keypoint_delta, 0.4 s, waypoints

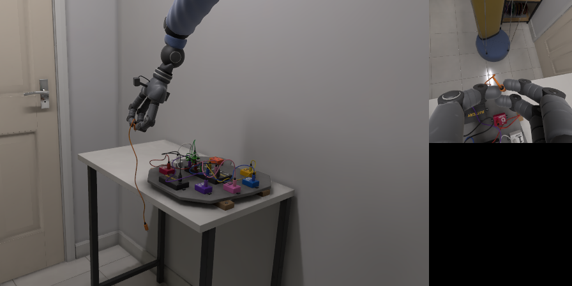R -237 302 1213, -41 91 -11, -49 -12 86, 0, tips 0 -10 158, 15 14 160, -15 1 156. Base. Camera 1335, 2 27 96, 100 -6 0

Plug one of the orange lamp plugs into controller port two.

R626528572486493494503502499t500511493i500482490m500496497 B500500500
